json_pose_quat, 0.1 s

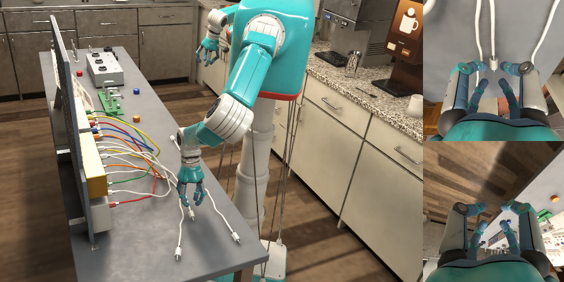R 305 -331 244, 22 -10 -97, 92 35 17, 38, tips 0 -25 123, 26 0 123, 0 26 123, -26 0 123. L 169 443 57, -11 22 -97, -34 -92 -17, 34, tips 0 24 123, 23 0 123, 0 -23 122, -23 0 122. Base. Camera -42 1386 881, 14 -84 -52, -98 -21 6
{"right": {"position": [0.305, -0.331, 0.244], "rotation": [0.119, 0.570, 0.813, 0.021], "gripper": 0.038, "thumb": [0.000, -0.025, 0.123], "index": [0.026, 0.000, 0.123], "middle": [0.000, 0.026, 0.123], "ring": [-0.026, 0.000, 0.123]}, "left": {"position": [0.169, 0.443, 0.057], "rotation": [0.100, -0.978, 0.168, 0.075], "gripper": 0.034, "thumb": [0.000, 0.024, 0.123], "index": [0.023, 0.000, 0.123], "middle": [0.000, -0.023, 0.122], "ring": [-0.023, 0.000, 0.122]}, "base": [0.000, 0.000, 0.000]}

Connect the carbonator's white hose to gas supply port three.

{"right": {"gripper": 0.037, "thumb": [0.000, -0.026, 0.123], "middle": [0.000, 0.026, 0.124], "ring": [-0.025, 0.000, 0.123]}, "left": {"position": [0.169, 0.442, 0.032], "rotation": [0.100, -0.979, 0.159, 0.076], "gripper": 0.035, "index": [0.024, 0.000, 0.123], "middle": [0.000, -0.024, 0.123], "ring": [-0.024, 0.000, 0.123]}}
